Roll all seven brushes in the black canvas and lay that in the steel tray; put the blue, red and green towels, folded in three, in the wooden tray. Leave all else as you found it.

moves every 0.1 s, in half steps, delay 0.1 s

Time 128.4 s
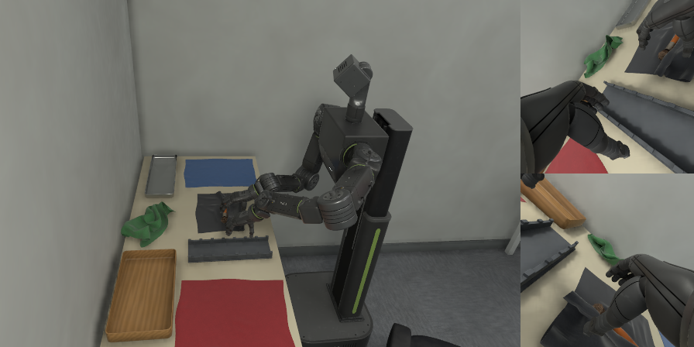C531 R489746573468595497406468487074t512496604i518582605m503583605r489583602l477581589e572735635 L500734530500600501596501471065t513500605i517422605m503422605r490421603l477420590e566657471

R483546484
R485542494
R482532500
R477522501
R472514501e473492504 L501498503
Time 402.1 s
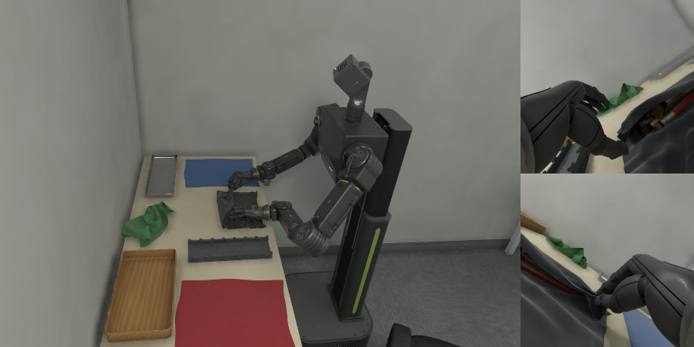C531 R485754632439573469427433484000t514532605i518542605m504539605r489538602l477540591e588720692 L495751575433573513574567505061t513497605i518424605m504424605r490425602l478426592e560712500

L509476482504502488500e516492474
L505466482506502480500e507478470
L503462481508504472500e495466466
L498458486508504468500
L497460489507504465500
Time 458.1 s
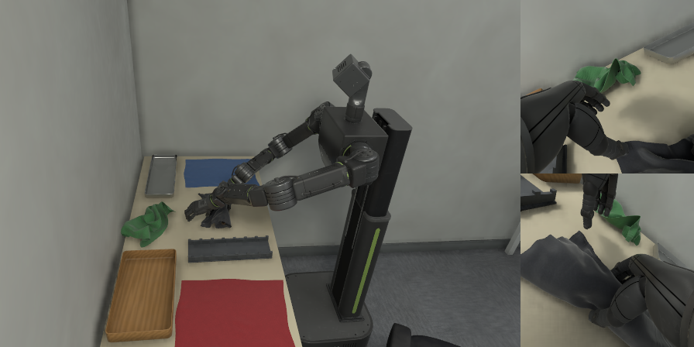C531 R477761598500599486401498486044t513511604i518567605m504568605r489568602l476564592e542716672 L455749573488594533599507514061t513497604i518424606m503424605r490424602l476423591e531676514

Rt500503500 L505482491
Rr500499500
L503496499
hold
Rt499502500
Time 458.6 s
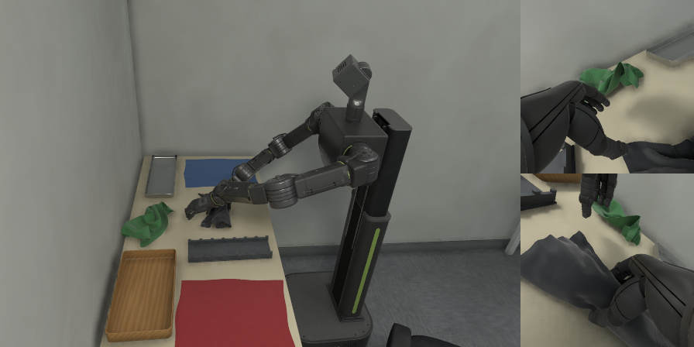C531 R477761598500599486401498486044t513510605i518567605m504568605r489568602l476564592e542716672 L455746572488594533599507514061t513497604i518424606m503424605r490424602l476423591e531673512

Ri500499500
hold
hold
L510492489498500499500
Rt500507500i500497500m500498500 L517484477496500500500
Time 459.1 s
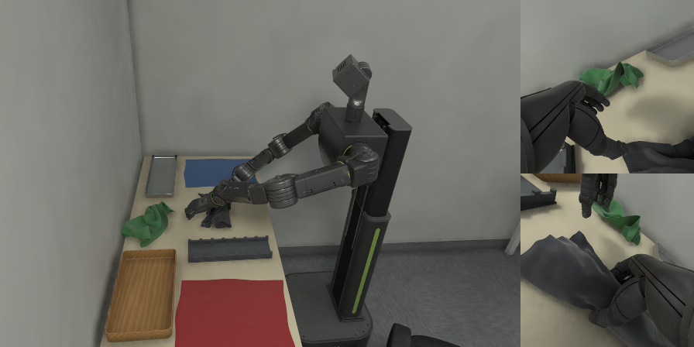C531 R477761598500599486401498486045t513510605i518567605m504568605r489568602l476564592e542716672 L456746572488594533599507514061t513497604i518424606m503424605r490424602l476423591e531673511

Rt501512499i500494500m500497500 L523478465493500501500
Rt501517497i500492499m500496499r500498500 L529474459492500503500
Rt501517497i500492499m500495499l500499500 L532472456492498503500
Rt500517497i500492499 L535474455490498502500
Ri500492499 L537476456490498502500
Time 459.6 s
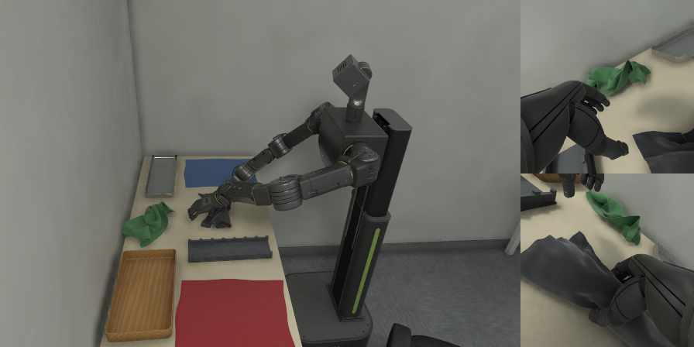C531 R477761598500599486401498486043t513511605i518566605m504568605r489568602l477564592e542716672 L460741565487595528599509514061t513497604i518424606m503424605r490424602l476423591e534669504

L540478458487500502500e519472465
Rt500515498i500491499m500494499l500498500 L543482461487500502500e520476466
Rr500498500 L546484463487500502500e523480465
L548486464488498501500e521482468
Rt501516497e496498500 L547486466488498501500e523484469
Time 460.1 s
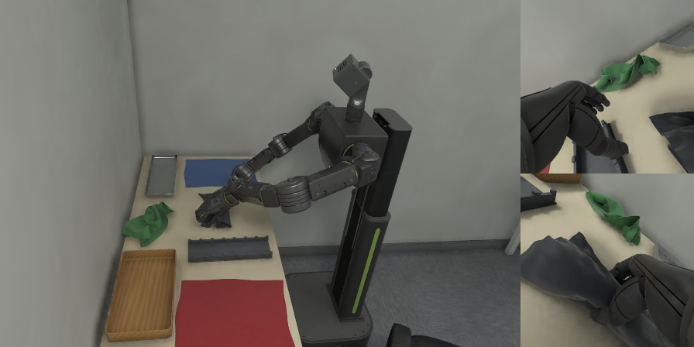C531 R477761598500599486401498486040t513513604i518565605m504567605r489567602l477562592e542716672 L469737555485597520598512514061t513497604i518424606m503424605r490424602l476423591e539664495

L543488470488498501500
L534488477491500500500
Rr500498500 L524494485
hold
hold
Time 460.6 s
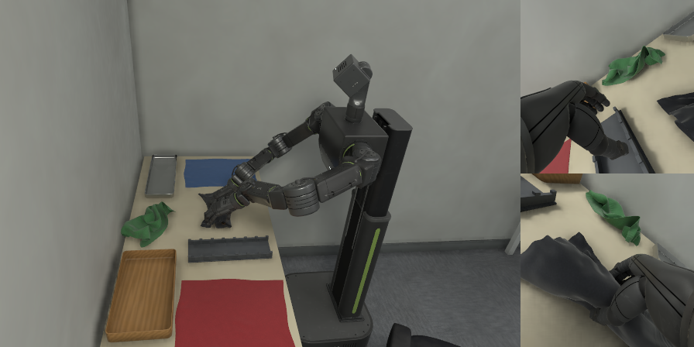C531 R477761598500599486401498486040t513513604i518565605m504567605r489567602l477562592e541715672 L477735549484598513598514514061t513497604i518424606m503424605r490424602l476423591e544662489

hold
hold
hold
L501500503
hold
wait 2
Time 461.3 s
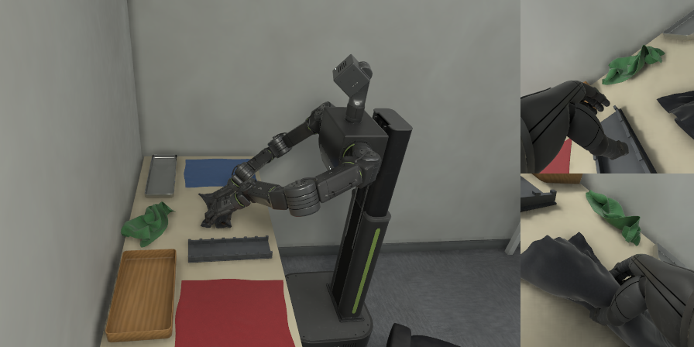C531 R477761598500599486401498485040t513513604i518565605m504567605r489567602l477562592e541715672 L478735549485598513598514514061t513497604i518424606m503424605r490424602l476423591e544662489

R502498501 L502498501
R502494501
R502490501
R502488501m500494499l500499500
R500486500t500512498i500492499m500495500r500498500l500497500
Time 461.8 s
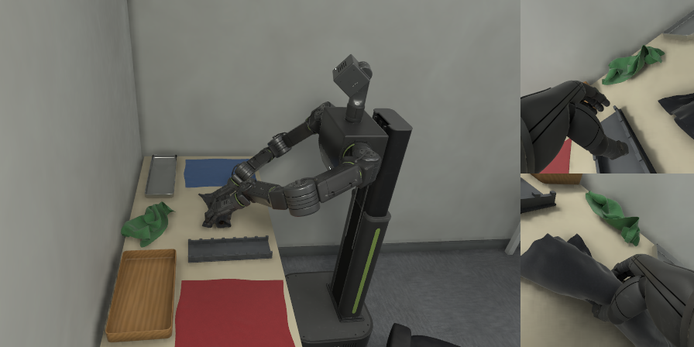C531 R477760598500599486401498486026t514523603i518560605m504563604r489565602l477562592e541715672 L478735549485598513598514514061t513497604i518424606m503424605r490424602l476423591e544662489

R500484500t500508499i500494499m500495500r500498500l500496500
R498482499t500507499i500494499m500496500l500496500
R498480499t500506499i500494499m500496500r500498500l500496500
R496478500t500501500i500496500l500496500
R495476502t499498501i500498500l500496500
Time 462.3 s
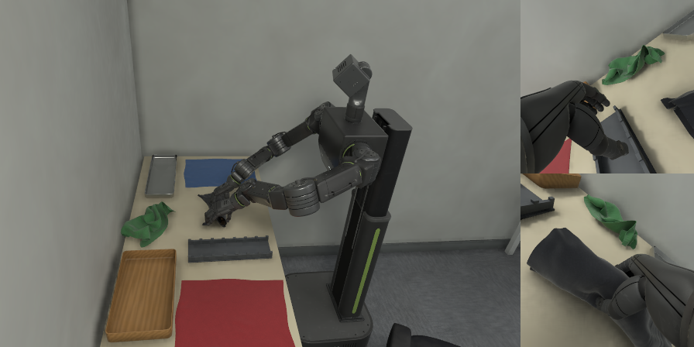C531 R476756598500599486401498486012t514531602i518555605m504556605r489563602l477556592e540714672 L477735549485598513598514514061t513497604i518424606m503424605r490424602l476423591e544662489

R495476502i500498500r500499500l500497500
R495476502t500502500i500497499m500498500r500499500l500497500
R496476500t500505499i499496499r500498500
R496478500t501507498i499495499m500498500
R497484501t501508498i500494499m500498500r500498500
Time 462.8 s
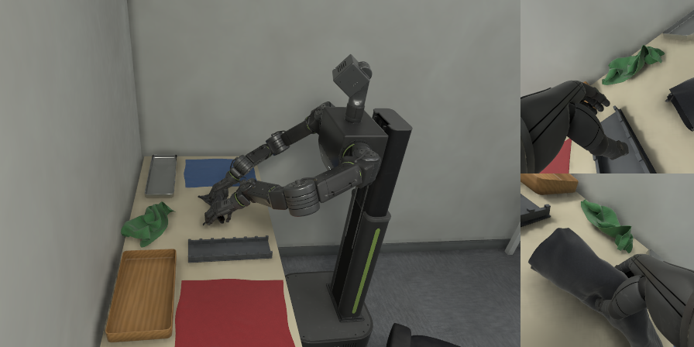C531 R474752598500599486401498486013t513529603i517554605m504554605r489561602l477552592e539713673 L477735549485598513598514514061t513497604i518424606m503424605r490424602l476423591e544662489

Rt501509497i500493498m500497499r500498500l500499500
Rt501510497i500492498
Rm500496499r500498499l500498500
hold
Rr500498500
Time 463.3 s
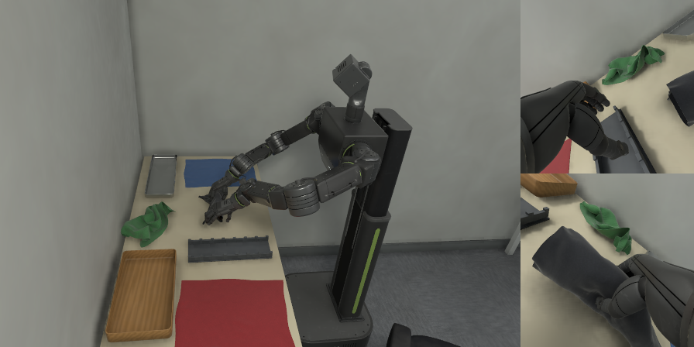C531 R474750598500599486401498486010t513531603i518554605m504553605r490558602l476551592e538712673 L477735549485598513598514514061t513497604i518424606m503424605r490424602l476423591e544662489

Ri500491498
hold
Rr500499500
Rt501510497i499491497m500496499r500499500l500498500
Rr500499500
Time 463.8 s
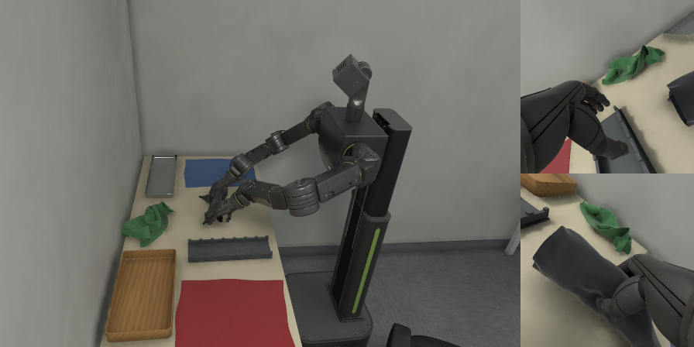C531 R474750598500599486401498486010t513530603i518554606m504553605r490556602l476551592e538712673 L477735549485598513598514514061t513497604i518424606m503424605r490424602l476423591e544662489

Rr500499500
Rr500499500
Rr500499500
Rr500499500
Rr500499500
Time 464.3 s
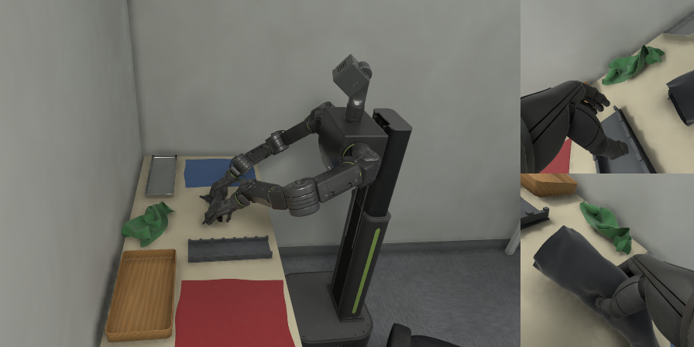C531 R474750598500599486401498486010t513530603i518553605m503553605r490555602l476550592e538712673 L477735549485598513598514514061t513497604i518424606m503424605r490424602l476423591e544662489

Rr500499500
Rr500499500
Rr500499500
Rr500499500
Rr500499500
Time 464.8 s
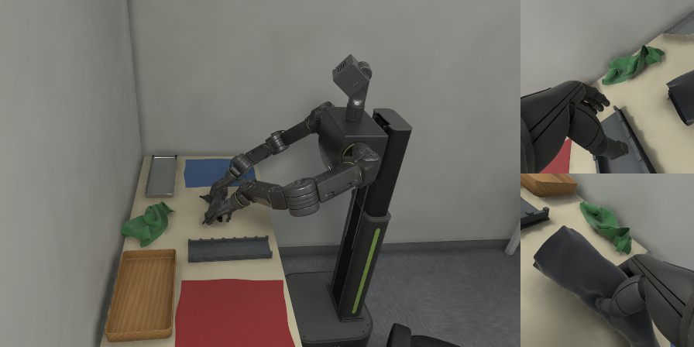C531 R474750598500599486401498486010t513530603i518553605m503552605r490553602l476550592e538712673 L477735549485598513598514514061t513497604i518424606m503424605r490424602l476423591e544662489

Rr500499500
Rr500499500
Rr500499500
hold
Rr500499500
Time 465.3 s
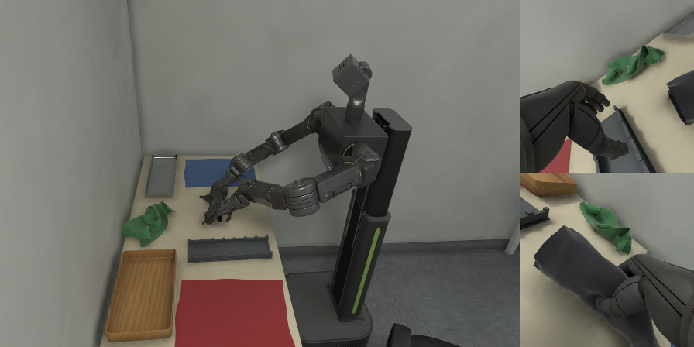C531 R474750598500599486401498486010t513530603i518553605m503552605r490552602l476550592e538712673 L477735549485598513598514514061t513497604i518424606m503424605r490424602l476423591e544662489

hold
Rr500499500
hold
Rr500498500
hold
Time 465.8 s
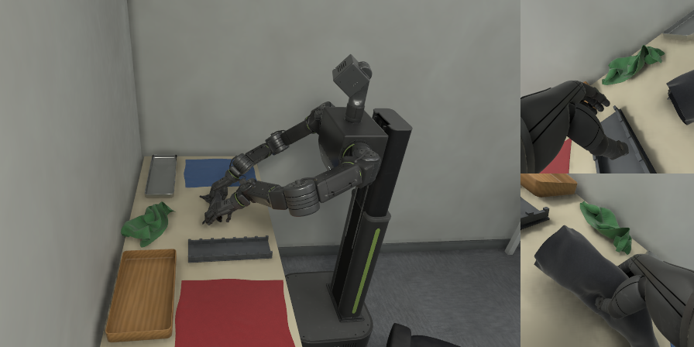C531 R474750598500599486401498486010t513530603i518553605m503552605r490551602l476550592e538712673 L477735549485598513598514514061t513497604i518424606m503424605r490424602l476423591e544662489

hold
Rr500498499
hold
hold
hold
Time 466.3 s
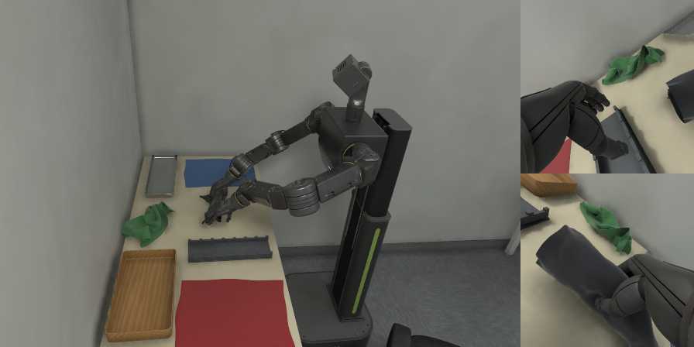C531 R474750598500599486401498486010t514530603i518553605m503552605r489550602l476549592e538712673 L477735549485598513598514514061t513497604i518424606m503424605r490424602l476423591e544662489

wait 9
R498486499
R496474500
R493464501
R492462503502500501500
R492460503
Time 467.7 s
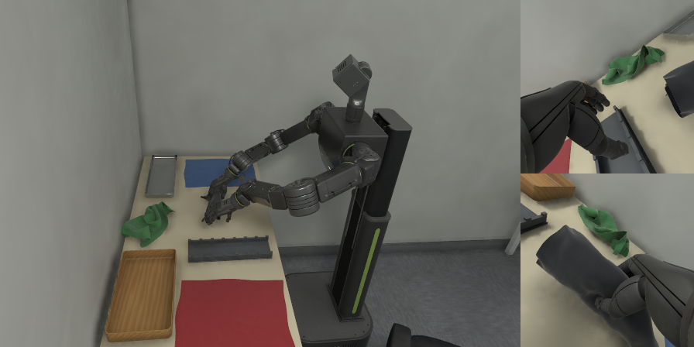C531 R473746598500599486401498486010t514530603i518553605m503552605r489550602l476549592e537711672 L477735549485598513598514514061t513497604i518424606m503424605r490424602l476423591e544662489

R490458506
R487458511501500503500
R483458523503500504500
R480462537502502505500
R480470551e499474536
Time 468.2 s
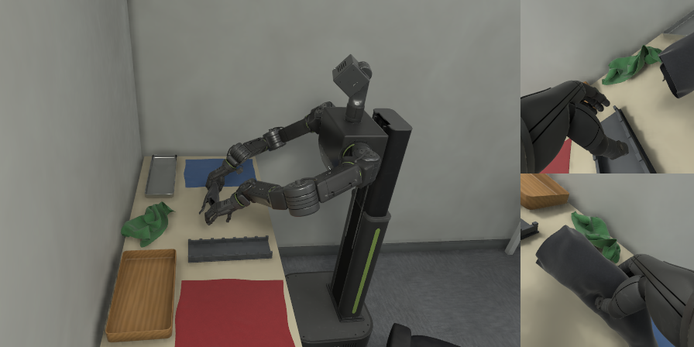C531 R469738601498599488401496486010t514530603i518553605m503552605r489550602l476549592e534708673 L477735549485598513598514514061t513497604i518424606m503424605r490424602l476423591e544662489

R480476560502500505500
R479478566502500505500
R480482568502500505500
R480484568500500504500
R481486567500500504500
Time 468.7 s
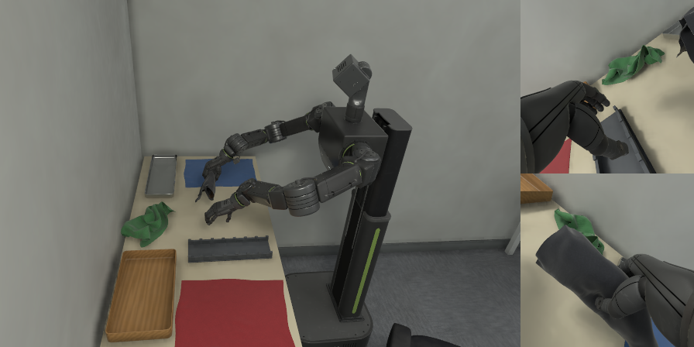C531 R464733615494599489401493486010t514530603i518553605m503552605r489550602l476549592e536703682 L477735549485598513598514514061t513497604i518424606m503424605r490424602l476423591e544662488

R483488568500500504500
R484490569500500504500
R486494570500500504500
R486496570500500504500
R485498571500500504500t500511496
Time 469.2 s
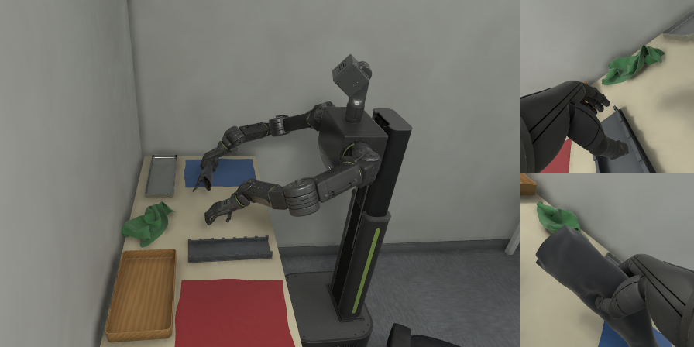C531 R460731630491599488402489486010t514530603i518553605m503552605r489550602l476549592e540698691 L477735549485598513598514514061t513497604i518424606m503424605r490424602l476423591e544662488

R485498571500502504500
R488498570500500504500
R488498570502500505500
R488496570499500506500
R486496570
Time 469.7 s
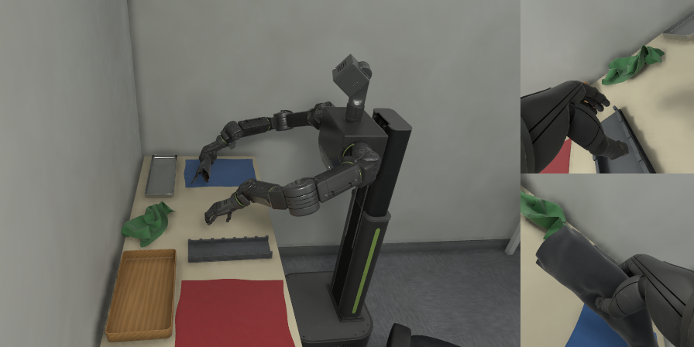C531 R456731646488599488402486486010t514530603i518553605m503552605r489550602l476549592e545694699 L477735549485598513598514514061t513497604i518424606m503424605r490424602l476423591e544662489

R487498568500500504500e515476524
R489498560500500504500
R493496548
R496496529501502503500
hold
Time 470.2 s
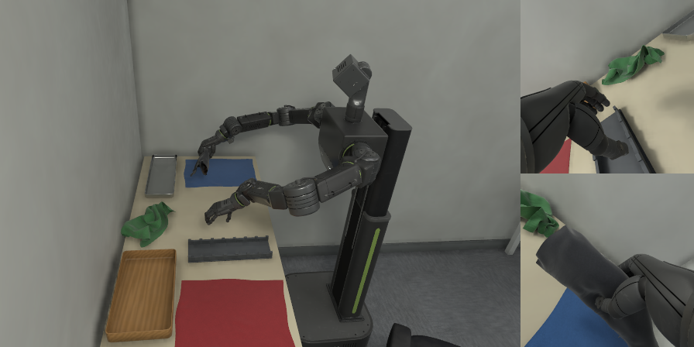C531 R453731659485598487402483486010t514530603i518553605m503552605r489550602l476549592e549690704 L477735549485598512598514514061t513497604i518424606m503424605r490424602l476423591e544662489

R501498503
hold
hold
hold
hold
hold
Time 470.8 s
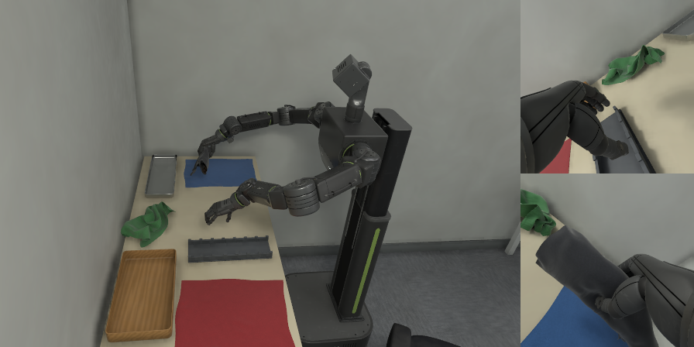C531 R453731660484598488402483487010t514530603i518553605m503552605r489550602l476549592e549689704 L477735549485598512598514514061t513497604i518424606m503424605r490424602l476423591e544662489

hold
hold
hold
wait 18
B501500500
B502500500
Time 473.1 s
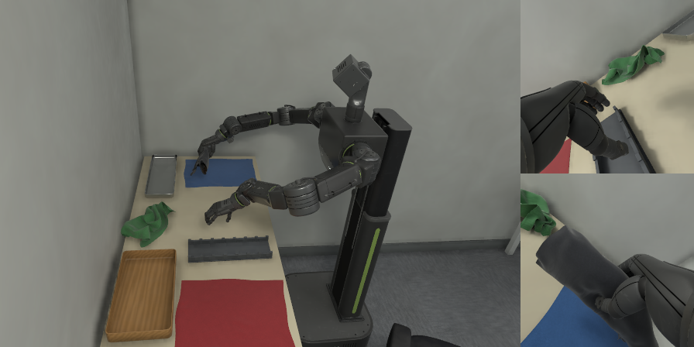C531 R453731660484598488402483487010t514530603i518553605m503552605r489550602l476549592e549689704 L477735549485598512598514514061t513497604i518424606m503424605r490424602l476423591e544662489

B504500500
B505500500
B506500500
B508500500
B509500500
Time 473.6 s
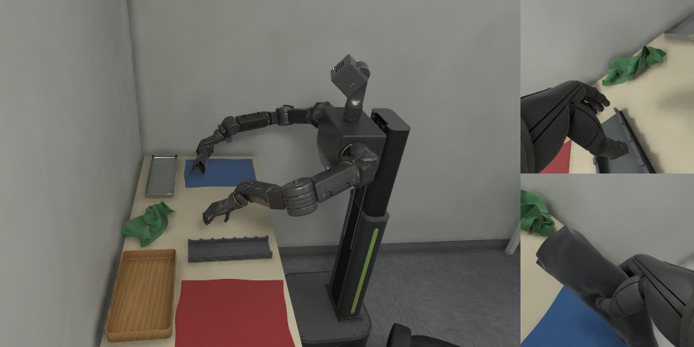C531 R450731660484598488402483487010t514530603i518553605m503552605r489550602l476549592e547689704 L475735549485598512598514514061t513497604i518424606m503424605r490424602l476423591e542662488

B509500500
B509500500
B510500500
B511500500
B511500500
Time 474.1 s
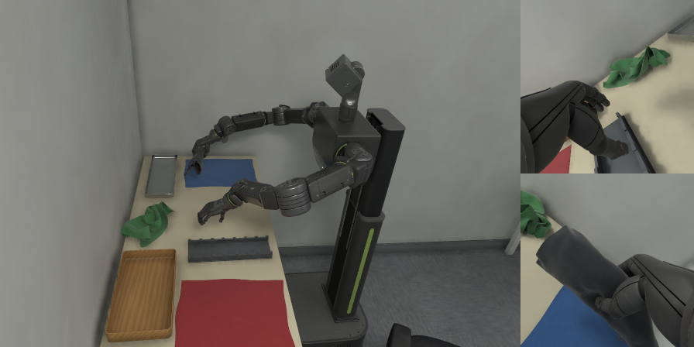C531 R446731659484598488402483487010t514530603i518553605m503552605r489550602l476549592e542689703 L470735548485598512598514514061t513497604i518424606m503424605r490424602l476423591e537662488

B510500500
B509500500
B509500500
B509500500
B508500500
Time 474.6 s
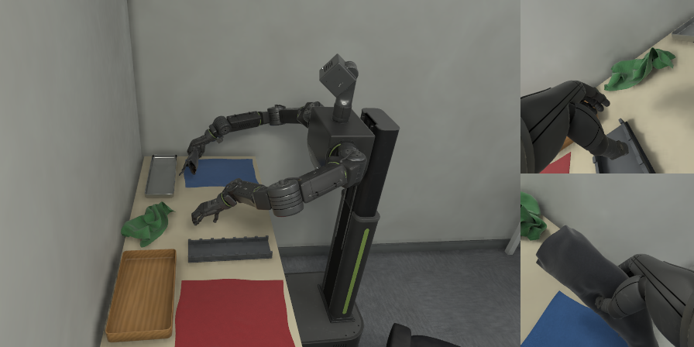C531 R440731659484598488402483487010t514530603i518553605m503552605r489550602l476549592e537689702 L465735547485598512598514514061t513497604i518424606m503424605r490424602l476423591e532662487

B506500500
B505500500
B504500500
B503500500
hold
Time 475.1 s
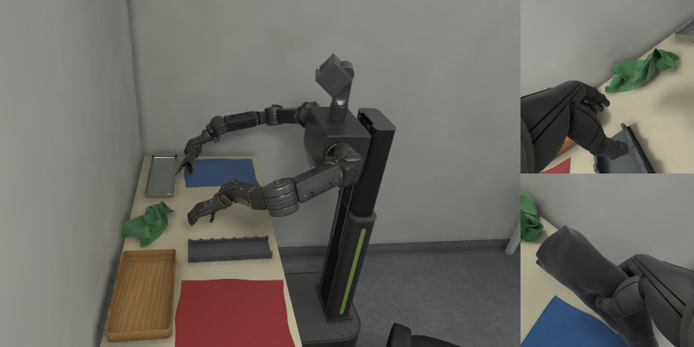C531 R437731658484598488402483487010t514530603i518553605m503552605r489550602l476549592e533689702 L462735547485598512598514514061t513497604i518424606m503424605r490424602l476423591e528662486

hold
B502500500
B504500500
B505500500
B506500500
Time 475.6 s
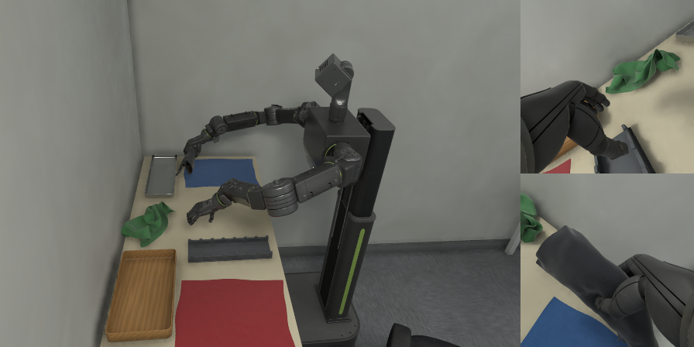C531 R436731658484598488402482487010t514530603i518553605m503552605r489550602l476549592e532689702 L461734547485598512598514514061t513497604i518424606m503424605r490424602l476423591e527662486

B508500500
B509500500
B509500500
B509500500
B510500500
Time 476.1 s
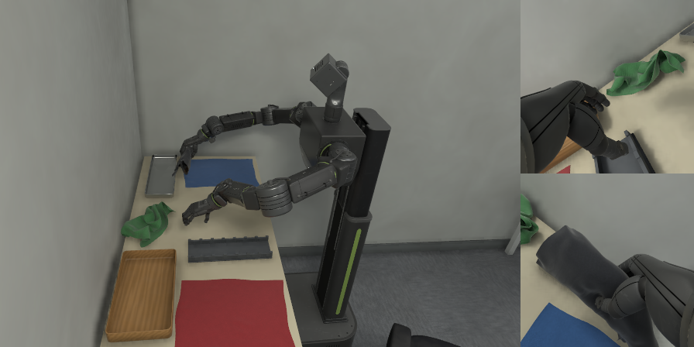C531 R432731657484598488402483487010t514530603i518553605m503552605r489550602l476549592e528689701 L456735546485598512598514514061t513497604i518424606m503424605r490424602l476423591e523662486

B511500500
B510500500
B510500500
B509500500
B508500500
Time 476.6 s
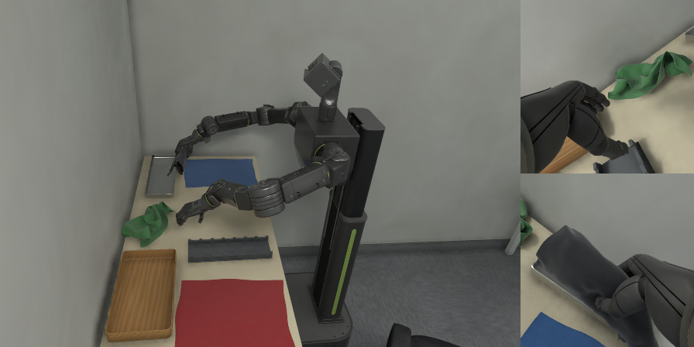C531 R426731657484598488402483487010t514530603i518553605m503552605r489550602l476549592e523689700 L451735545485598512598514514061t513497604i518424606m503424605r490424602l476423591e518662485

B507500500
B506500500
B504500500
B503500500
hold
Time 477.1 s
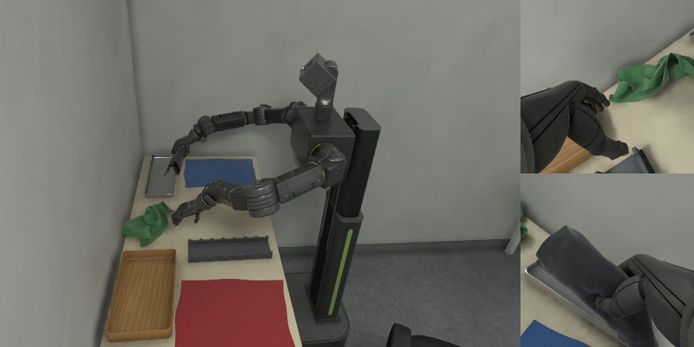C531 R423731656484598488402483487010t514530603i518553605m503552605r489550602l476549592e519689700 L447735545485598512598514514061t513497604i518424606m503424605r490424602l476423591e514662484

hold
hold
hold
hold
hold
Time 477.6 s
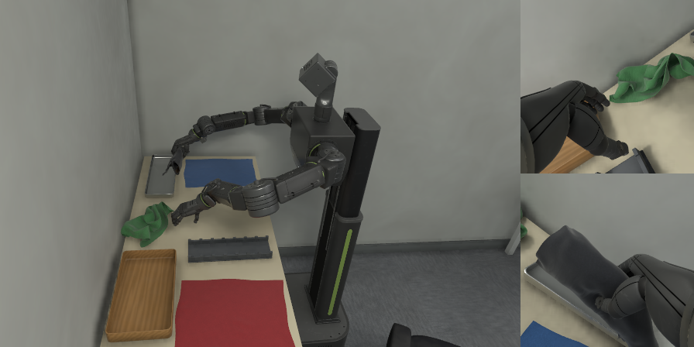C531 R422731656484598488402483487010t514530603i518553605m503552605r489550602l476549592e519689700 L447735545485598512598514514061t513497604i518424606m503424605r490424602l476423591e514662484

hold
hold
hold
hold
hold
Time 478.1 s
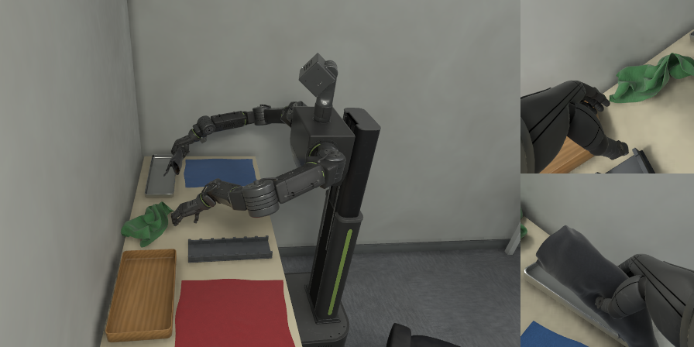C531 R422731656484598488402483487010t514530603i518553605m503552605r489550602l476549592e519689700 L447735545485598512598514514061t513497604i518424606m503424605r490424602l476423591e514662484

hold
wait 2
R504498500500500496500 L503498506
R505500498502500492500 L506498514502500501500
R507502499502500488500 L507496522
R507504499502500488500 L506496523504500502500
